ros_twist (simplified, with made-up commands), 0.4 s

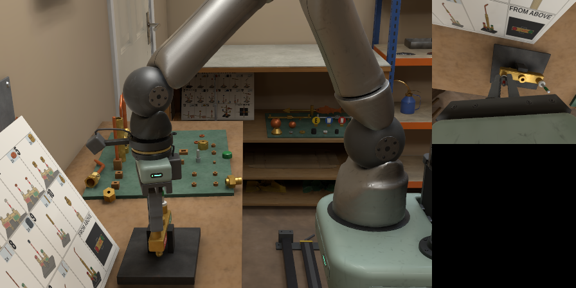R 443 227 102, 0 0 -100, 27 -96 0, 13. Base. Camera 291 1065 549, 5 -94 -35, -100 -5 -2

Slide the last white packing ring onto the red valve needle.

twist: {linear: {x: 0.000, y: 0.000, z: 0.000}, angular: {x: -0.02, y: 0.01, z: 0.00}}
gripper: {position: 0.023}
cmd_vel: {linear: {x: 0.000, y: 0.000}, angular: {z: 0.000}}
